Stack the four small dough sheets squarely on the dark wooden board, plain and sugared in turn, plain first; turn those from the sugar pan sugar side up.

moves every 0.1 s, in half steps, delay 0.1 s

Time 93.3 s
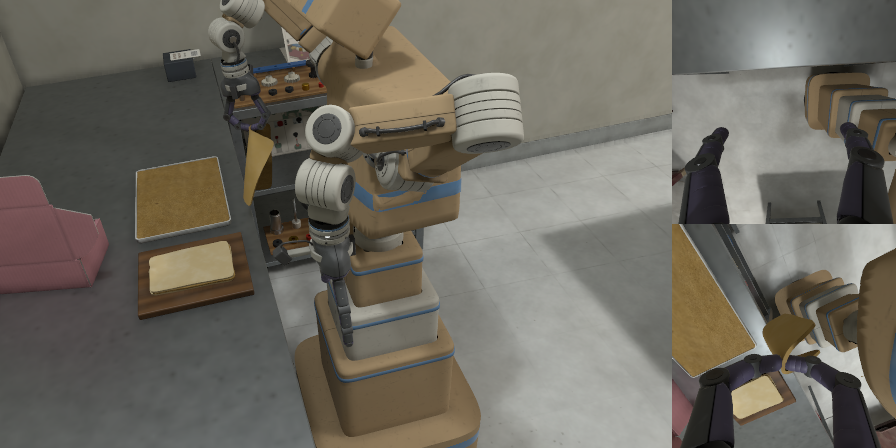C537 R442667570510599498597490476000t500490630i500507632e441587628 L491671425500600500476500597126t500575646i500426647e546590429

hold
hold
R501496501
hold
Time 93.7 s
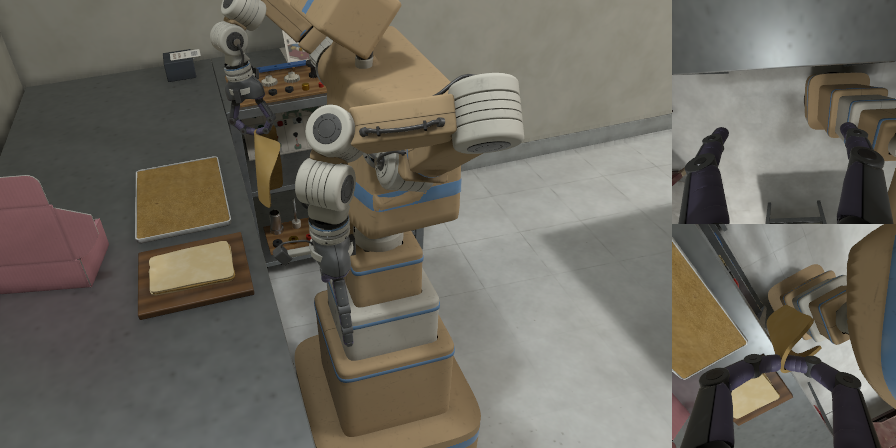C537 R445667567513599497595487473000t500491630i500507632e440587626 L491671425500600500476500597126t500575646i500426647e546590429

B499501504
B497502516
R503498503500502500500 B493505533
B490507548
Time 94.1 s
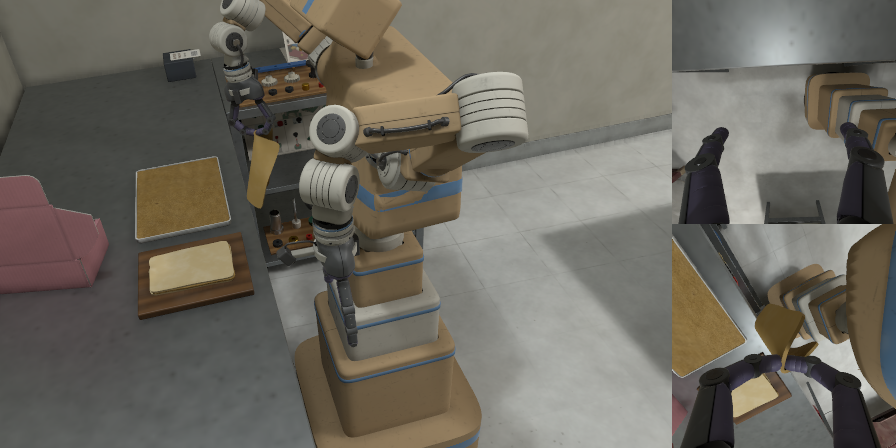C537 R445667565513599497596486475000t500490630i500507632e439587624 L494671424501600500474500597126t500575646i500426647e549590429

B488508558
B487509559
B488508554
R500498503 B490507545
